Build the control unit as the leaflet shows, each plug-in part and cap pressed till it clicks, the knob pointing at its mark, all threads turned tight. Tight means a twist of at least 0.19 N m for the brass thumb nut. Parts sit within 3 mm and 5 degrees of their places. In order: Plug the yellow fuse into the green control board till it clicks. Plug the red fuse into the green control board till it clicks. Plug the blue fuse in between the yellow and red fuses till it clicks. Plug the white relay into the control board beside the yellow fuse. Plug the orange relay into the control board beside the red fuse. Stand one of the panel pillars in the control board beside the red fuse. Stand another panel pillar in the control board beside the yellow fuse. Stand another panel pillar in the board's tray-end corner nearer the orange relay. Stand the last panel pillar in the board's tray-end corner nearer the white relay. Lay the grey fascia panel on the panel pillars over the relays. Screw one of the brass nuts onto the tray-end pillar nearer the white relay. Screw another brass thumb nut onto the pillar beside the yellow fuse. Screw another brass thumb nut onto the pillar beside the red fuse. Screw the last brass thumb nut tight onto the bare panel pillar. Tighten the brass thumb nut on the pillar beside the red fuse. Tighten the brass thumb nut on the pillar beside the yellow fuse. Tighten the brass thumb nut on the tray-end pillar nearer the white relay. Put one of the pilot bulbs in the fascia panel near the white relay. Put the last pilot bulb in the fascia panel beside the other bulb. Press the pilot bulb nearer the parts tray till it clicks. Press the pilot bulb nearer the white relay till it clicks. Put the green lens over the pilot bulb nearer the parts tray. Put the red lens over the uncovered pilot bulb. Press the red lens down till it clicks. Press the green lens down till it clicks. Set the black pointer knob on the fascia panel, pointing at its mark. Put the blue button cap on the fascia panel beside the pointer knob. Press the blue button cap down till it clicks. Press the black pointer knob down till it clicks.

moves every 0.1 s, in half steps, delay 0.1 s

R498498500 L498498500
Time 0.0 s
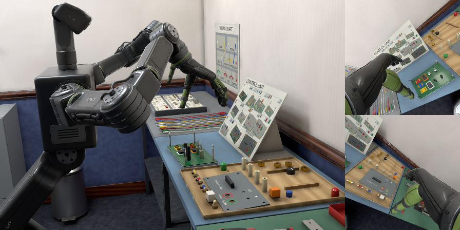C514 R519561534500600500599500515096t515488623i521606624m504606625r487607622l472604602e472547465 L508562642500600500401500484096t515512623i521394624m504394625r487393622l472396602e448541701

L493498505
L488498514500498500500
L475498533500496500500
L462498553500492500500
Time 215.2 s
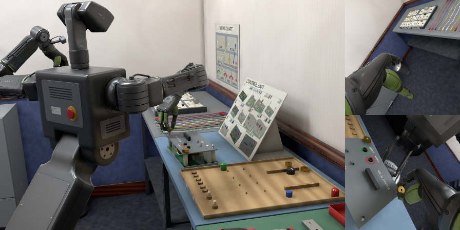C514 R491616662500600500430500429017t514531624i523561625m506564625r490543556l478542551e518556611 L367562712500600499469500405096t515512623i521394624m504394625r487393622l472396602e311560654

R498512498
R498512498
R501512496
hold
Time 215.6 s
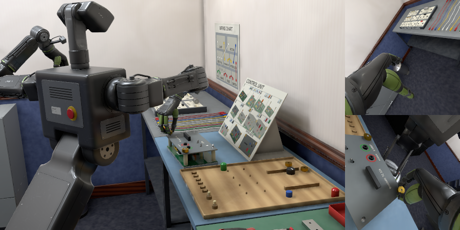C514 R491619662500600500430500429017t514531624i523561625m506564625r490543556l478542551e518558611 L367562712500600500469500405096t515512623i521394624m504394625r487393622l472396602e311560654

hold
hold
Re500512500
R498502498e500526500
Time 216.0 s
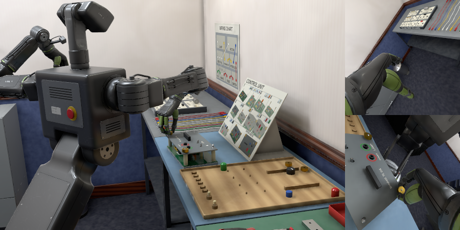C514 R491620662500600500430500429017t514531624i523561625m506564625r490543556l478542551e518558611 L367562712500600500469500405096t515512623i521394624m504394625r487393622l472396602e311560654

Re500530500
Re500532498
R500504498500510500500
R498504498500534500500
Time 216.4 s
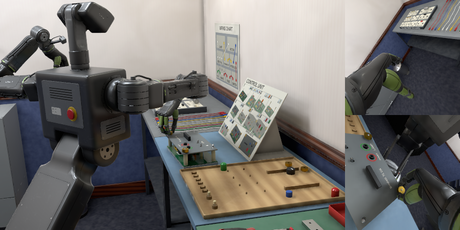C514 R491620662499600500429500429017t514530624i523560625m506563625r490543556l478542551e519563611 L367562712500600499469499405096t515512623i521394624m504394625r487393622l472396602e311561654

R498504498500564500500
R498504498500590500500e559528434
R500504498500604500500t502517495i499493498m500492497
R500506498500612498500
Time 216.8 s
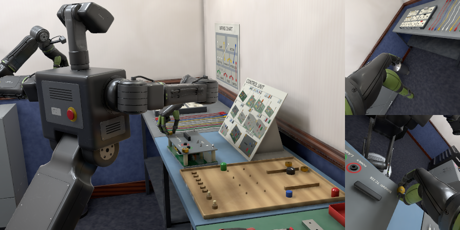C514 R491620662499600500404499473017t514530624i523560625m506563625r490543556l478542551e527567602 L367562712500600500469500405096t515512623i521394624m504394625r487393622l472396602e311561654

R500506498498612498500e555496415
R500506498500606500500
R502506498500598500500
R503506496500588500500e526464451
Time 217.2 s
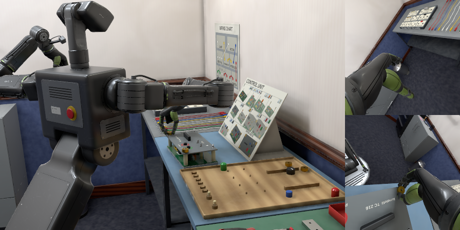C514 R491620662499600500413500549016t514530624i524560625m506564625r490543556l478542551e539567585 L366562712500600500469500405096t515512623i521394624m504394625r487393622l472396602e311560653

R505506497500578500500
R505506497498574498500e507478481
R505508497498574498500
R505508497500574500500
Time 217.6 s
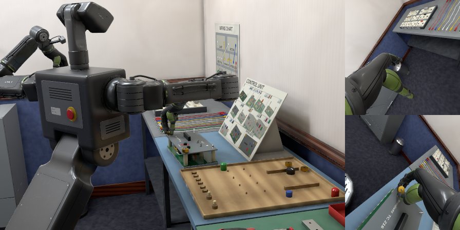C514 R490619662499600499453500588016t514531624i524561625m506564625r490543556l478542551e542560577 L366562712500600500469500405096t515512623i521394624m504394625r487393622l472396602e311561654

R505506497500574500500
R505506497498582498500
R507506497498596498500t503515496
R507504497498604498500e465518568
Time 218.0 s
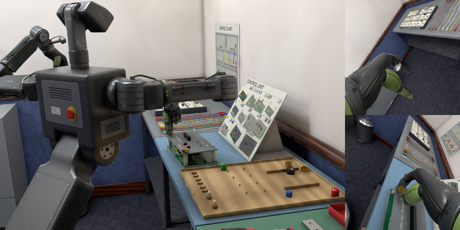C514 R490620662498600500509500600016t514531624i524561625m506564625r490543556l478542551e541561580 L366562712500600500469500405096t515512623i521394624m504394625r487393622l472396602e311560654

R505504497498610498500
R505504497498612498500e444518587
R505504495499614496500e436508587
R503504494499612496500e433472585
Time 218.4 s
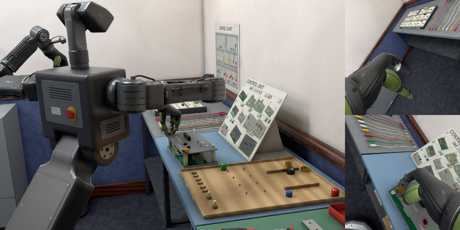C514 R490620663497600501578502563017t516531624i524561625m506563624r490543556l478542551e533565595 L367562712500600500469500405096t515512623i521394624m504394625r487393622l472396602e311561654

R503502494496612497500t500516495e429446580
R503502494496602497500e432440564
R503500494498584498500e442448546
R503500494500554498500e461468529
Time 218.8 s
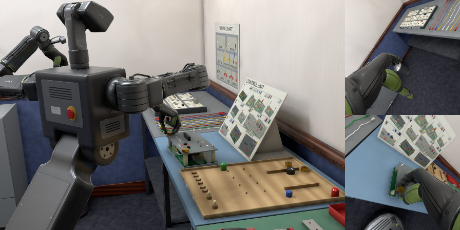C514 R490620663498600501600502492017t516531624i524561625m506563625r490543556l478542551e519556610 L366562712500600500469500405096t515512623i521394624m504394625r487393622l472396602e311560654

R503500494498524500500
R503500494498506500500
hold
Rt500516495m500493497
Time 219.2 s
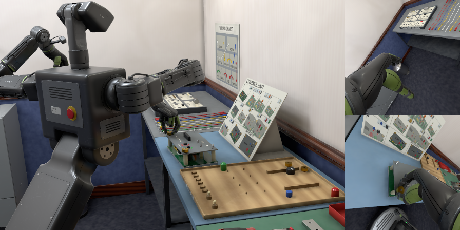C514 R490620663499600501597501475017t516530624i524561625m506563625r490543556l478542551e515552614 L367562712500600500469500405096t515512623i521394624m504394625r487393622l472396602e311560654

Rt500508498i499497499m500497499
Rt500499500i500501500m500501500
Rt500498500i500502500m500502500
Rt500496500i500504500m500504500
Rt500494500i500509500m500507500r500498502l500499501
Rt499494500i500509500r500499504l501497503
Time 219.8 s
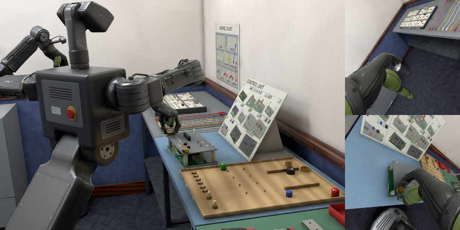C514 R491620662499600500597501475024t516526625i524564625m506566625r490543556l478542551e515552614 L367562712500600500469500405096t515512623i521394624m504394625r487393622l472396602e311560654

Rt499497500i500506500r500498507l500498505
Rl500499503
R500498498502492500500t500501500r500500504l500500502
R500498500502476498500t500501500r500500502l501500502
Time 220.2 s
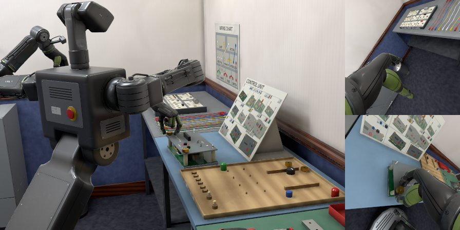C514 R491620662499600500597501475034t515522625i524571625m506571625r490541562l478539555e515552614 L367562712500600500469500405096t515512623i521394624m504394625r487393622l472396602e311560654

R500498500502458498500r500500502
R500498498502444498500r500500502e519480483
R500498498500426500500r500500502l500500502
R500498498500408500500r500499501e541470458
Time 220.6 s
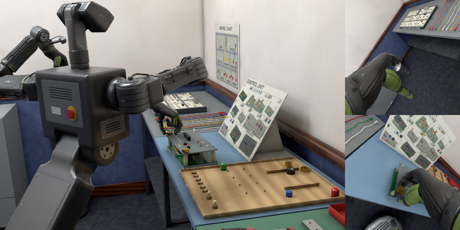C514 R490621663500600502599500510033t515523625i524571625m506571625r490541565l479539557e518549611 L367562712500600499469500405096t515512623i521394624m504394625r487393622l472396602e311560654

R501498496500396500500r500499501l500500502
R501500496500394500500e557476432
R501500496500392502500
R501498496498392502500e550488425
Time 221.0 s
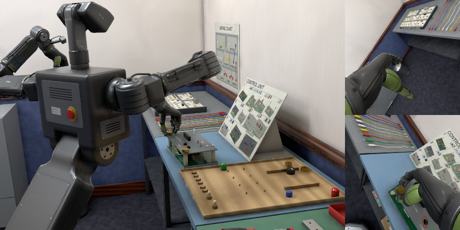C514 R490621662500600501564499577033t515523625i524571625m506571625r490540566l479539559e528544599 L367562712500600500469500405096t515512623i521394624m504394625r487393622l472396602e311561654

R501498496500398500500
R500500498500406500500e521480453
R500502498498416502500
R502498500500434502500e489454494
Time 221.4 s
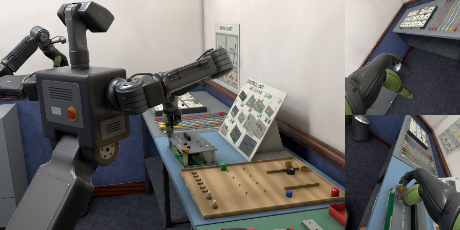C514 R490621662501600500495500600033t515523625i524571625m506571625r490540566l479539560e537541585 L367562712500600500469500405096t515512623i521394624m504394625r487393622l472396602e311561654

R502496500502452502500
R502496498500460502500
R502498498500462500500e502504498
R502498500502460500500e522548487
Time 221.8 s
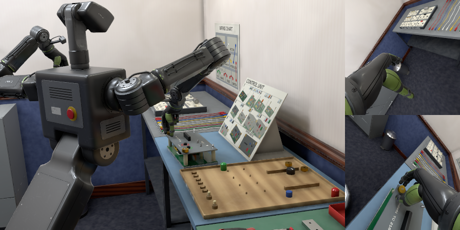C514 R490620662500600500460500592033t515523625i524571625m506571625r490540566l479539560e534532585 L366562712500600500469500405096t515512623i521394624m504394625r487393622l472396602e311561654

R500500498500452502500e536588479
R501498496500442500500e531608484
R501498496500436500500e517608496
R498498498500430500500e500600514 Le500500498
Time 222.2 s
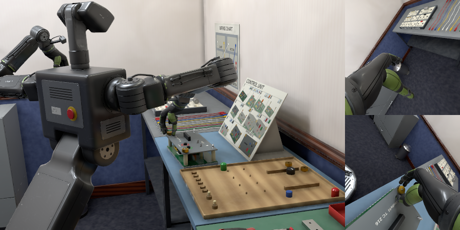C514 R490620662500600501430500571033t515523625i524571625m506571625r490540566l479539560e540548581 L367562712500600500469500405096t515512623i521394624m504394625r487393622l472396602e311560654

R500498498500414500500e482582536
R502498498500398500500
R500498498500390500500
R500496498500394500500
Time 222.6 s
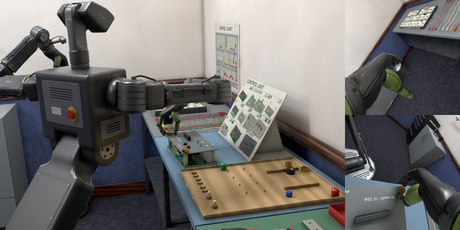C514 R491621662500600501403500523033t515523625i524571625m506571625r490540566l479539560e537565588 L367562712500600500469500405096t515512623i521394624m504394625r487393622l472396602e311561654

R500496498500412500500e447496571
R502496498500434500500
R502496498500464498500
hold
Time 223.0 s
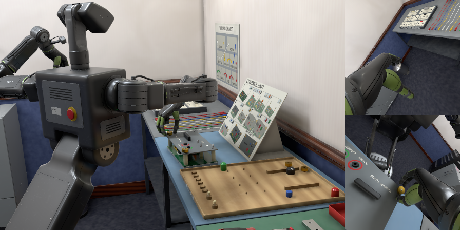C514 R491620662499600501410500456033t515523625i524571625m506571625r490540566l479539560e527566603 L367562712500600500469500405096t515512623i521394624m504394625r487393622l472396602e311561654

hold
Rt500509500i500492500m500493501
Rt500503499i500499500m500500501
Rt500501500i500499500m500499500
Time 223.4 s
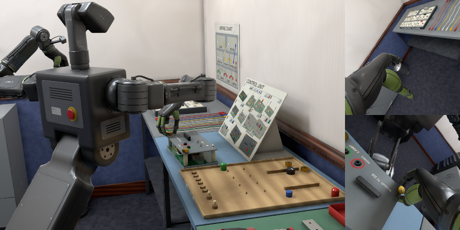C514 R491620662500600501411501455026t515527625i524568625m506568625r490540566l479539560e525566604 L367562712500600500469500405096t515512623i521394624m504394625r487393622l472396602e311561654

Rt499500500i500495500m500494500
Rt500499500i500495500m500494500
Rt500499500i500495500m500495500
Rt500503499
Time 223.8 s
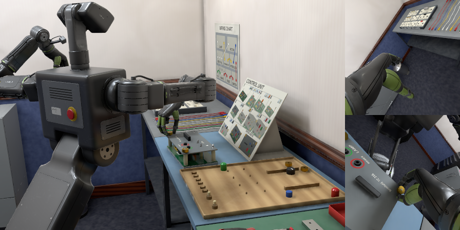C514 R491620662500600501411501455023t515526624i524564625m506564626r490540566l479539560e525566604 L367562712500600500469500405096t515512623i521394624m504394625r487393622l472396602e311561654

Rt501510498i499497499m500496498r500500498l500500499
Rt501516496i499494498m500493497r500500497l501500497
Rt501517495i499493497m499492496
R501498496500508500500t501516496i499493498m499491497r500500497l501501497
R499498496500530500500r500500497l501500497
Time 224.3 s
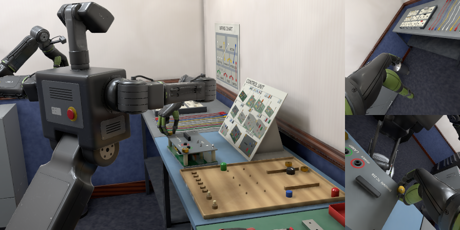C514 R491621662500600501411501455018t515530624i524562625m506563625r490540564l479539557e525566604 L367562712500600499469500405096t515512623i521394624m504394625r487393622l472396602e311561654

R499498496500556500500m500491497
R501500496500580500500r500500497l500500498e548496438
R501500496500594500500
R501500496502600500500t502516495r500501497l500500498
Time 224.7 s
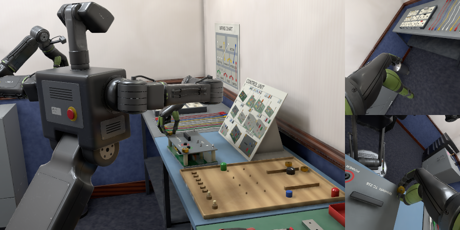C514 R491620662501600501400501491017t514530624i523561625m506563625r490540560l479539554e532566596 L367562712500600500469500405096t515512623i521394624m504394625r487393622l472396602e311561654

R499502496502600500500e538478433
R498500498502588500500l500501498e528456450
R500500498500576500500
R501502496500570500500r499501499e507448483
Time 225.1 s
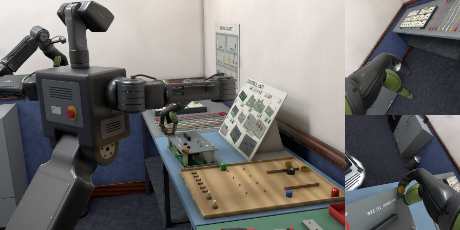C514 R490620662500600501419500558017t514530624i523561625m506563626r490541558l479540552e541560582 L367562712500600500469500405096t515512623i521394624m504394625r487393622l472396602e311561654

R503502496500566498500
R503502496500562498500e501472494
R501502496500564500500r500501499l500501499e500506500
R503502496500570500500
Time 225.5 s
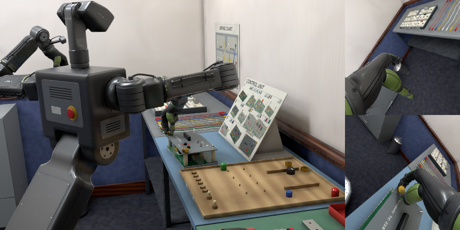C514 R490620662500600501455499589017t514530624i523561625m506564626r490541557l479541552e541551579 L367562712500600500469500405096t515512623i521394624m504394625r487393622l472396602e311561654

R502500498500574498500
R502500498500580498500
R502500498500590498500
R502500498500600498500e465518568
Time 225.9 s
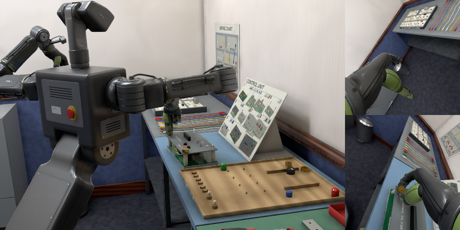C514 R490620662499600501507499600017t514531624i524562625m506564626r490542556l478542551e541555582 L367562712500600500469500405096t515512623i521394624m504394625r487393622l472396602e311560654

R502498498500604498500
R502498498500604498500
R502498498500604498500e439518580
R502498498500602498500e436502575
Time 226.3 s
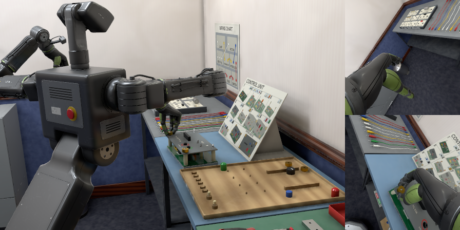C514 R490621662499600502573500569017t515531624i524562625m506564626r490542556l478542551e532560596 L367562712500600499469499405096t515512623i521394624m504394625r487393622l472396602e311561654

R502496498500602498500e433474569 Le498498498
R503496496500594498500e437450557
R503496496500580498500e442448546
R503496496500558500500e461472529
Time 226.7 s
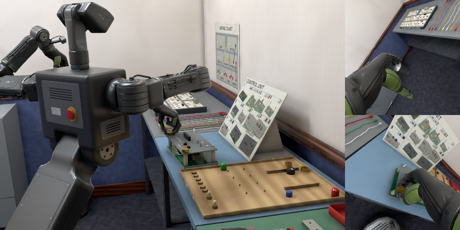C514 R490621663500600502600500501017t515530624i524562625m506563626r490542556l478542551e519555611 L367562712500600500469500405096t515512623i521394624m504394625r487393622l472396602e311561654

R502496498500528500500
R501496496500508500500
R501496496
hold
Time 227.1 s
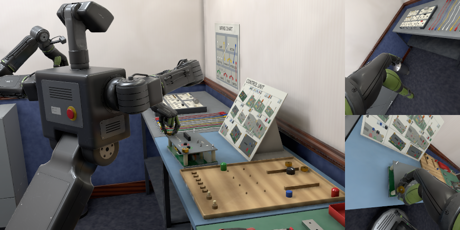C514 R490621663501600501597500474017t515530624i524561625m506563626r490542556l478542551e514552614 L367562712500600500469500405096t515512623i521394624m504394625r487393622l472396602e311560654

Rt501509498i499496499m500494498r500501500
Rt500502500i500499500m500499500r500501500
Rt500498500i500502500m500502500r500499500
Rt500497500i500504500m500504500r500499500
Rt500494500i500508500m500508500r500499501l500499501
Rt500493500i500507500m500506500r500499504
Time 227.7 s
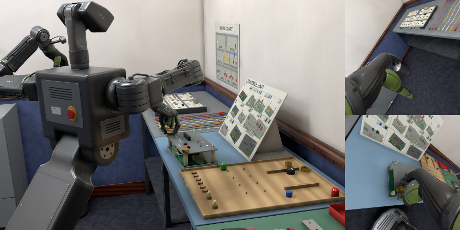C514 R490621662500600501597500475022t515527624i524564625m506565626r490542556l478542551e514552614 L367562712500600500469500405096t515512623i521394624m504394625r487393622l472396602e311560654

R500498498t500497500m500504499l500499504
Rr500499507
R500498498502494500500m500500499l501499506
R500500498502480500500r500500504
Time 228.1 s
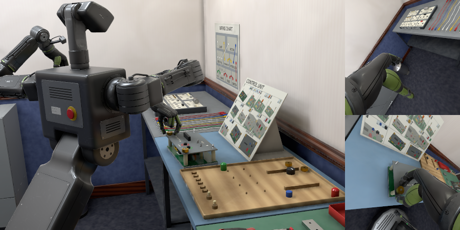C514 R490620662500600501597500475033t515523624i524570625m506571625r490541561l478540554e514552614 L367562712500600500469500405096t515512623i521394624m504394625r487393622l472396602e311560654

R500500498500464500500r500500502l501499504
R501500496500448500500r500500502l500500502
R501498496500432500500e528476474
R500498498500412500500
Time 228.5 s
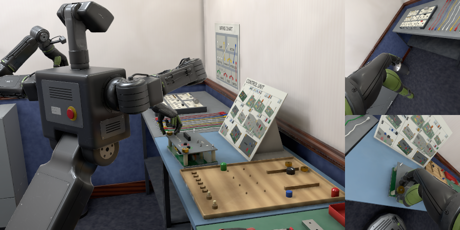C514 R490621662500600502600500500033t515523624i524570625m506571625r490540565l479539559e517550611 L367562712500600499469500405096t515512623i521394624m504394625r487393622l472396602e311560654

R500498498500398502500e549470447
R501500496498394502500
R501500496498392500500e555480428
R501500496500392500500
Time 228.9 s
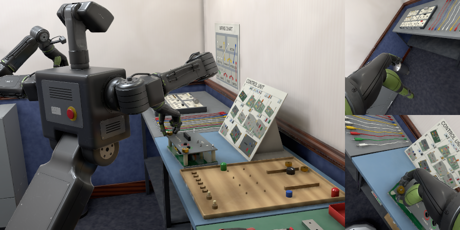C514 R490621662500600501576500566033t515523624i524570625m506571625r490540566l478539559e528544600 L367562712500600499469500405096t515512623i521394624m504394625r487393622l472396602e311560654

R500498498500394502500e543486428
R502498498500402502500
R502498498500410502500e512468463
R502498498500428502500e491456491
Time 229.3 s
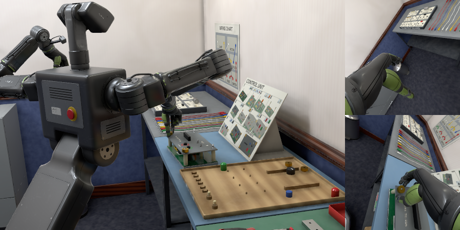C514 R490621662500600500507500600033t515523624i524570625m506571625r490540566l478539559e537541586 L367562712500600500469500405096t515512623i521394624m504394625r487393622l472396602e311560654

R502496500502448500500e483452504
R502498498502460500500
R502498498500462500500e495494503
R502498500500460500500e518538491
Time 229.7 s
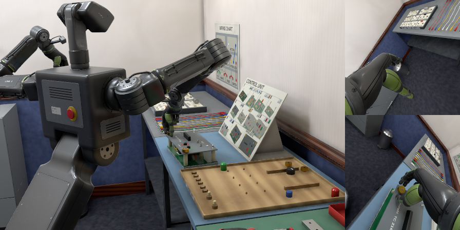C514 R490621662500600501465499593033t515523624i524570625m506571625r490540566l478539559e534532585 L366562712500600500469500405096t515512623i521394624m504394625r487393622l472396602e311560654

R500500498500456502500e533578481
R501500496500446502500e533602481
R501500496500438500500e522606489
R498498498500434500500e507600507
